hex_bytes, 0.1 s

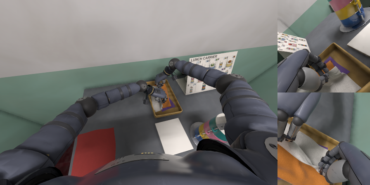R 183 601 494, 25 97 -1, -97 25 1, 0, tips 15 44 122, 21 55 126, 4 53 124, -12 49 122, -28 51 109. L 165 597 343, 25 97 -1, -97 25 0, 0, tips 16 -44 122, 21 -58 125, 4 -58 125, -13 -53 122, -28 -56 109. Base. Head -9 54. Camera 666, 0 81 58, 100 0 0

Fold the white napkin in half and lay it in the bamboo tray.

7F37DB82A800800800FFF8008008008008008008008008008008008008008008007F47D383C800800800FFF800800800800800800800800800800800800800800800800800800800800
